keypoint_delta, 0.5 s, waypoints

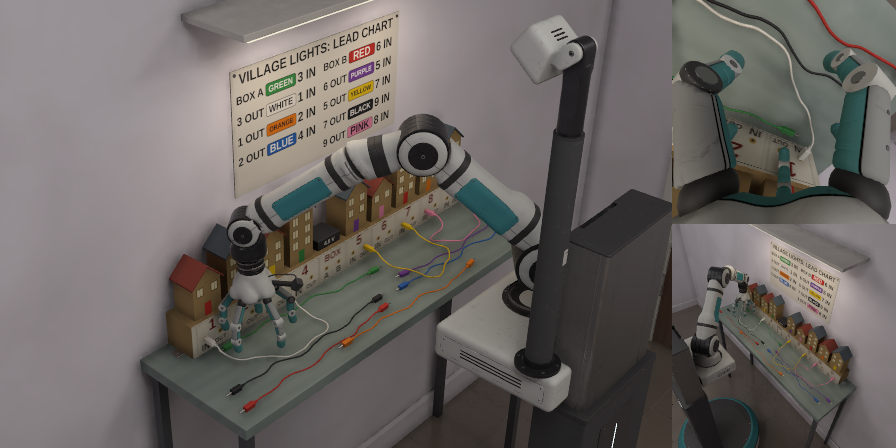R -152 1303 1790, 9 100 -2, -92 7 -38, 138, tips 0 -77 147, 73 -23 147, 45 62 147, -45 62 147, -73 -23 147. Base. Camera 2229, 1 50 86, 100 -1 0

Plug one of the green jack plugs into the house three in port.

R499504503505498504499500494t500498500i501500500m501502500r499501500l499500500 B500500500
